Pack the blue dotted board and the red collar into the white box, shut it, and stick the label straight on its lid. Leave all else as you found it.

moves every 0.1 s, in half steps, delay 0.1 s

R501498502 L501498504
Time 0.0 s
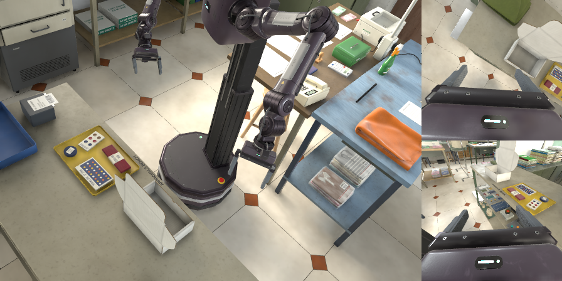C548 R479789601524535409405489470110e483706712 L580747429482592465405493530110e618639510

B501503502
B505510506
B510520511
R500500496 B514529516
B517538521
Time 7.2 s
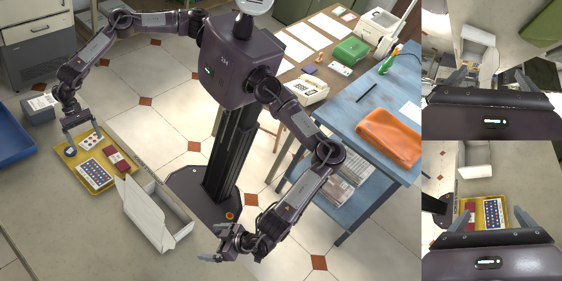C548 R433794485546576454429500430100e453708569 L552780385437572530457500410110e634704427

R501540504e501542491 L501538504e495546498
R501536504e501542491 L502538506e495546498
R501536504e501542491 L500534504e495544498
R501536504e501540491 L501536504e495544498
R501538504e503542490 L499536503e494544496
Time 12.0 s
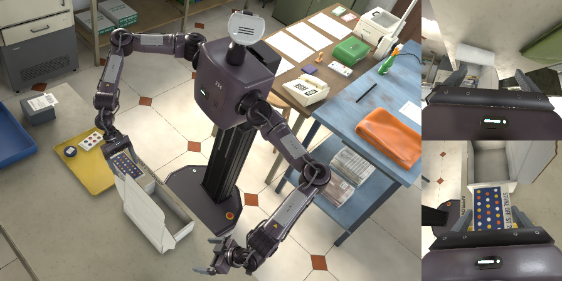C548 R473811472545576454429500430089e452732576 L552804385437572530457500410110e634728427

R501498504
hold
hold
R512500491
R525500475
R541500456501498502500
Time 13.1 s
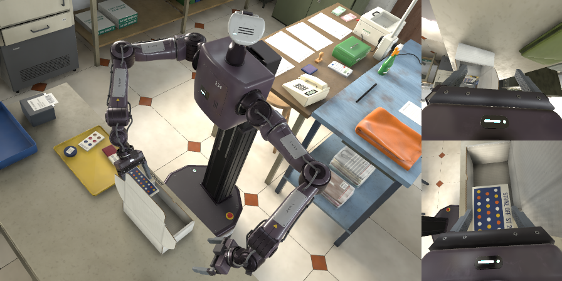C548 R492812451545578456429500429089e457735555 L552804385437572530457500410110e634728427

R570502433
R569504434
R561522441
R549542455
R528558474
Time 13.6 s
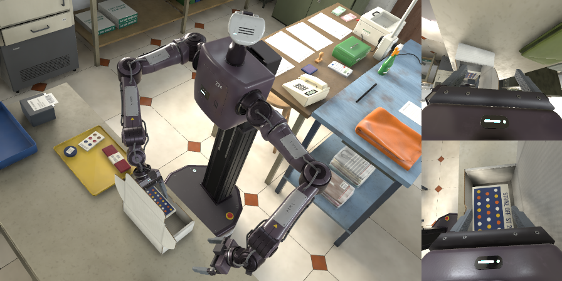C548 R510817434545578456429501429089e467740537 L552804385437572530457500410110e634728427

R510566492
R501566502
R500558504
R501544504
R501530502498500501511
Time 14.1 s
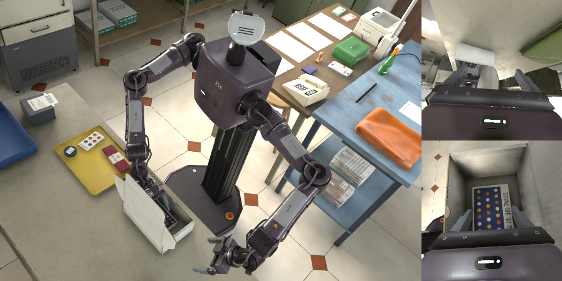C548 R511834432545578456429500429089e473748533 L552804385437572530457500410110e634728428

R499516503
R501504504500500500500
hold
hold
hold
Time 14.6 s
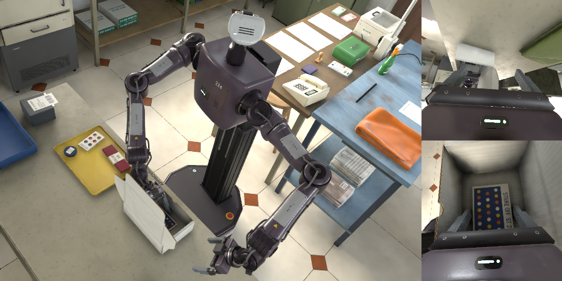C548 R511836432545577455429500429100e474749533 L552804385437572530457500410110e634728427

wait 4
R499496503
hold
hold
hold
R498482507
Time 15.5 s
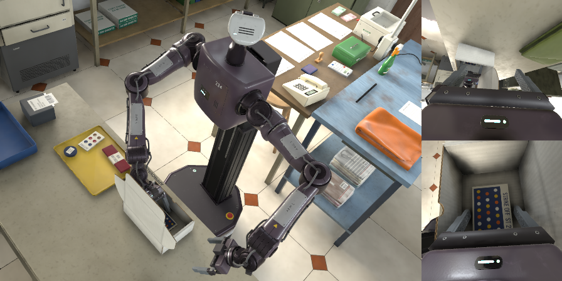C548 R511836432545578455429500429100e474749533 L552804385437572530457500410110e634728427

R496462510
R489438515
R481424523
R466422535
R455430550
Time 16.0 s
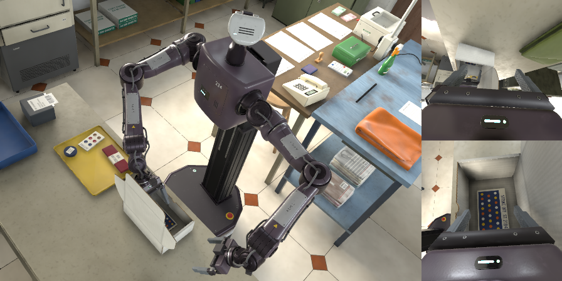C548 R506820437544578455429500430100e465740540 L552804385437572530457500410110e634728427

R443450561
R434472571
R431486575
R431492575500500500497
R432498579
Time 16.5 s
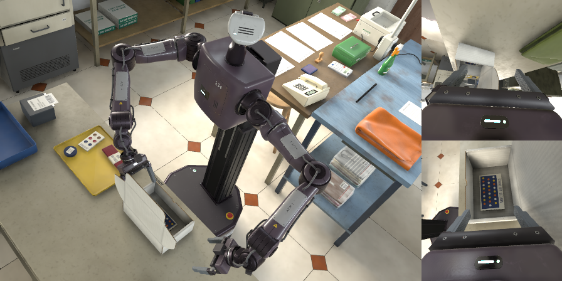C548 R488812455544578455429499430100e455734560 L552804385437572530457500410110e634728427

R436500582502502499500
R438502583
R440504582500504500500
R443510585500506500492
R445512589503506501486
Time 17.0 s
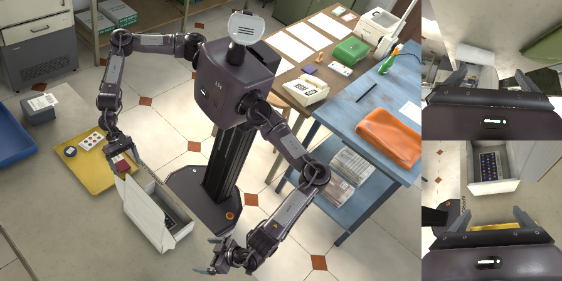C548 R471813477542578454427500432089e452732581 L552804385437572530457500410110e634728427

R447512588503506501500
R448512587500506500494
R450516586500506500500
R453514581500506500500
R462510567
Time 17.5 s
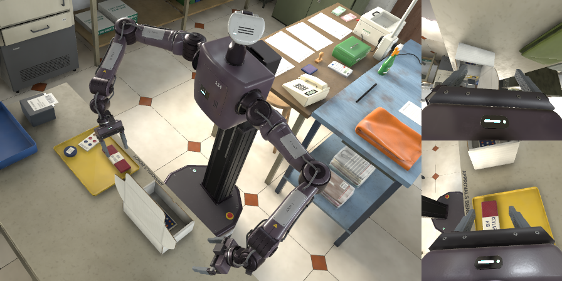C548 R457817500539578452423500437077e454731600 L552804385437572530457500410110e634728427

R472508550500502500500
R484504530
R493502516502502499497
hold
hold
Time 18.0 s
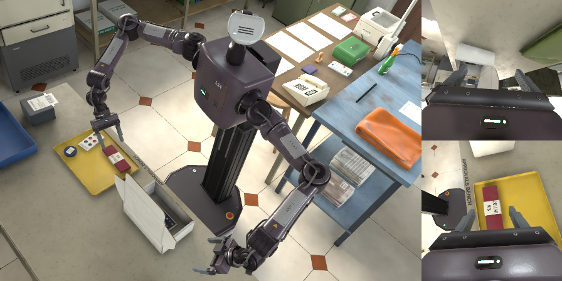C548 R453818508539579452422501438077e455731605 L552804385437572530457500410110e634729427

hold
hold
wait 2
R505512496498496501500
R511528489498494501500
R517544484500494500500
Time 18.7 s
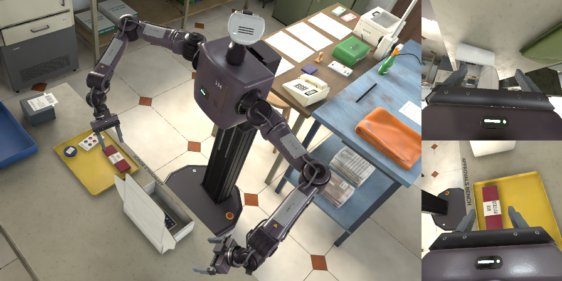C548 R454821506540578452423500436074e455732602 L552804385437572530457500410110e634728427

R519550482501492502500
R516548485
R513540490500498500500
R510534494
R506526498
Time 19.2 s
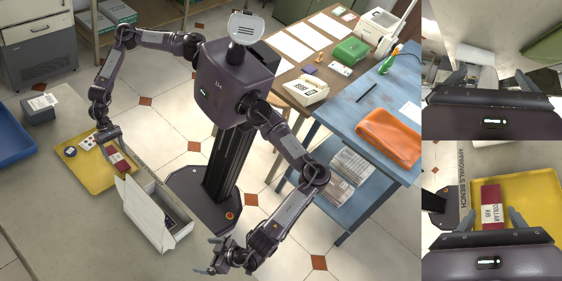C548 R457834502541579454426500433074e454738595 L552804385437572530457500410110e634728427

R502512499
R501504502
hold
R501498502500498500464
hold
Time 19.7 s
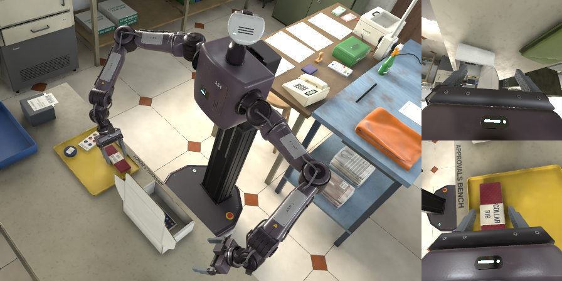C548 R458836502542579455426500433074e454739593 L552804385437572530457500410110e634728427

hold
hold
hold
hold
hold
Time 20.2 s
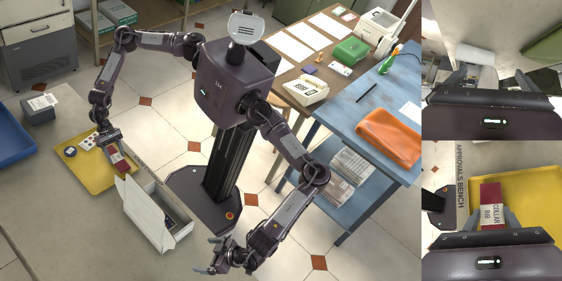C548 R458836502542579455426500432051e453739593 L552804385437572530457500410110e634728427

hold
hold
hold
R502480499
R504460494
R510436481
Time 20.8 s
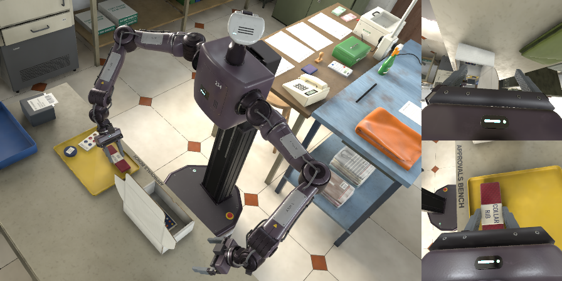C548 R458833501542579455426500433049e453737594 L552804385437572530457500410110e634728427

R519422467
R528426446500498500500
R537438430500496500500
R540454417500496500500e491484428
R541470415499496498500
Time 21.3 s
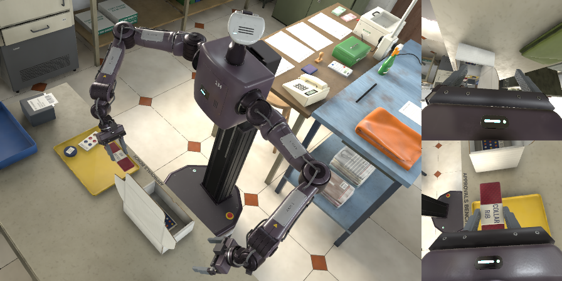C548 R465815487542579455427500431050e452731585 L552804385437572530457500410110e634728427

R535480430497496499500
R528488450498496501500
R515492473
R504494490
hold
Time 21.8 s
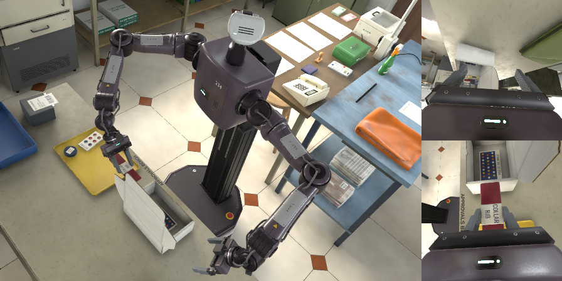C548 R472811472544579456429500429049e452731574 L552804385437572530457500410110e634728427

hold
R501500504
hold
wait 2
R515498490
R530498473
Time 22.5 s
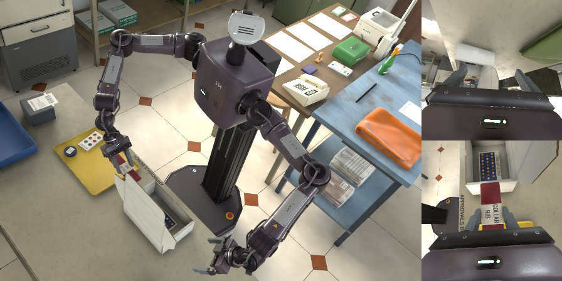C548 R472811471543579456429500429049e452731573 L552804385437572530457500410110e634728427

R550496452499500498500
R566496437
R574498427
R576500425
R578500426
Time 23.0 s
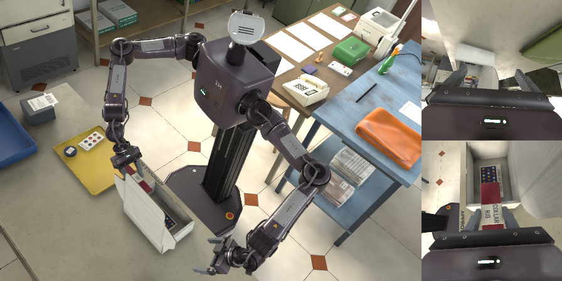C548 R488811455544578456429500429049e456734556 L552804385437572530457500410110e634728427

R578502426
R576506427
R570516431
R550540452
R527564476
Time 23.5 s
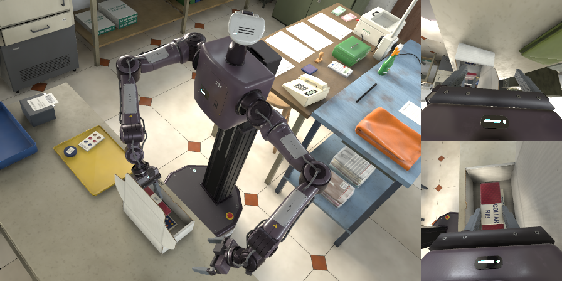C548 R509815435545578456429501429049e467739536 L552804385437572530457500410110e634728427

R510572494
R503566501
R499552503
R501536504498500501520
R501516504
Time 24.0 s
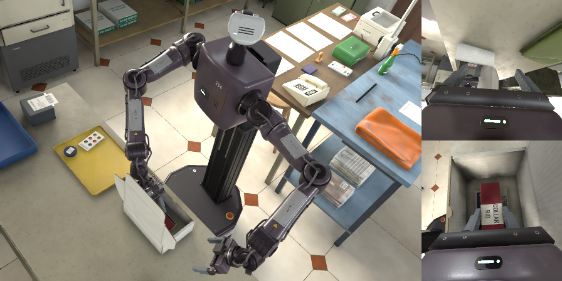C548 R511832432544578456429500429049e473748533 L552804385437572530457500410110e634728427

R499504503
hold
hold
hold
hold
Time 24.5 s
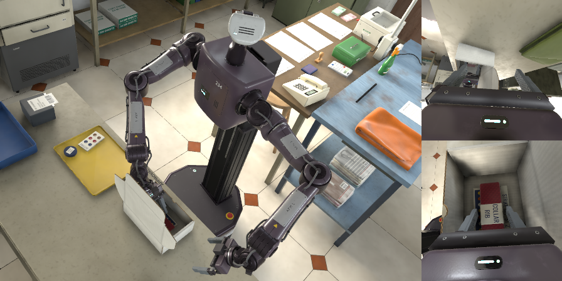C548 R511833432544578456429500429069e473748533 L552804385437572530457500410110e634728427

hold
R497478508 L489490500501500502494
R494458511 L474480495502500506481
R485434517 L458470491504500509500
R481416523499500498496 L443462486505500513465
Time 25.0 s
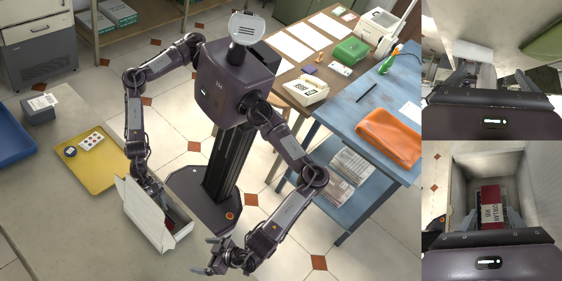C548 R509825434544578455429500429069e469744536 L546800383434569531457500410102e631731426

R472404528497500497500 L432454482507500517500
R468402534496500495490 L427450479509500518473
R462406541495500493500 L425448480509500518500
R458408545494498491494 L431452482507500517492e427504478
R454412546493498492500 L445460487505498513500e446492483
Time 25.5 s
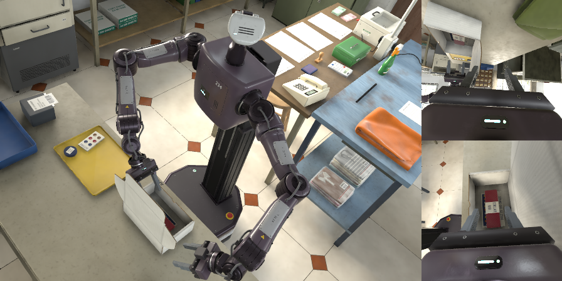C548 R500800443547574452429500430052e458732551 L527788376425555536457500410053e614737419

R452412547493500492494 L462468491504498509500e459490488
R448414542493500492500 L480482497502500506500e467492494
R441418530493500494493 L492492501e481494495
R432436501496498495500 L497498503
R423458475498498494497
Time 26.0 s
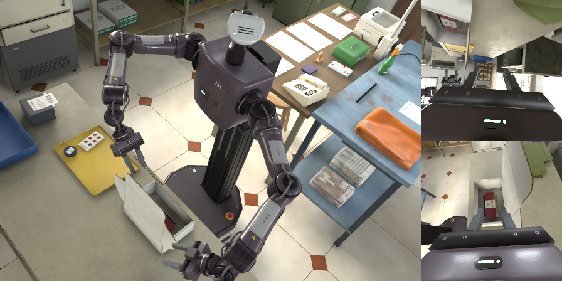C548 R483778451551568448429499430039e453724564 L521784375422550537457500410053e609735418

R434476464 L501500502
R453488467
R475496480
R490498496
R497498503
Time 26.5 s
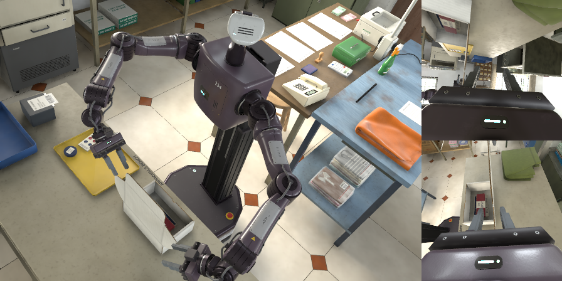C548 R472775443553567448430501429036e456721556 L521784374422550537457500410053e609735418

hold
hold
hold
hold
hold
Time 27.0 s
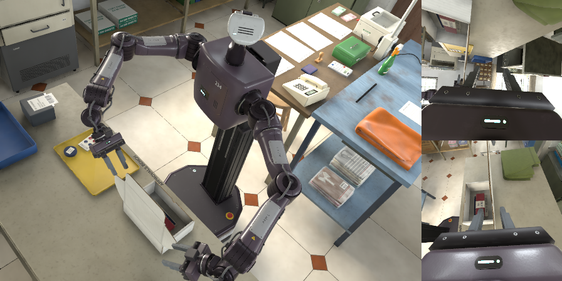C548 R472775443553567448429500429036e456721556 L521784374422550537457500410053e609735418

L502496510
R501500504 L502494510
hold
L500498506
hold
hold
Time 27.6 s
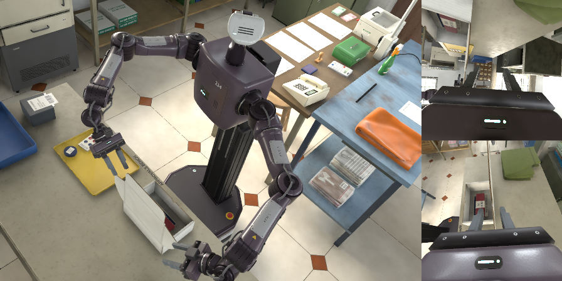C548 R472775443553567448429500429036e456721555 L521784375422551537457500410053e610735418

R509508496 L498504512
R519518488 L493510516
R528526478 L490516519
R531532470 L489522522
R535536469 L487524522
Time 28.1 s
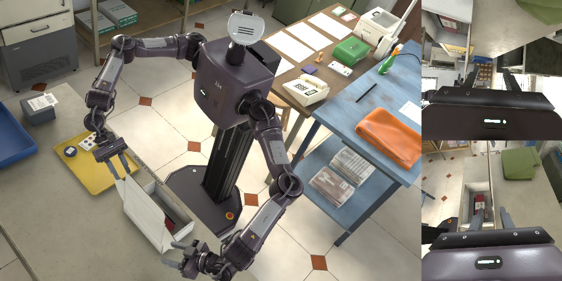C548 R476780439553567448429501429036e458724551 L519787377422550537457500410053e612737419

R533534470 L487522522
R527530476 L488518520500498500500
R519520484498500501500 L493512516
R512510493 L496504512
hold
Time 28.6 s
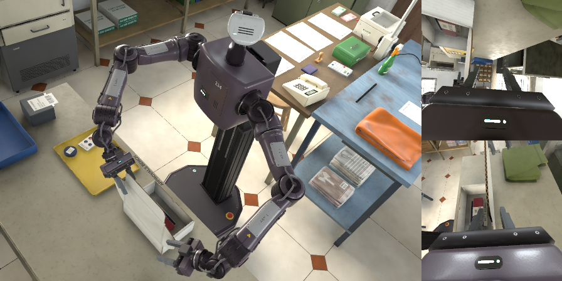C548 R484788432553567448430500429036e461728544 L516792381422551536458500409053e614740420

hold
R500498504500500500464
R501498504
hold
hold
hold
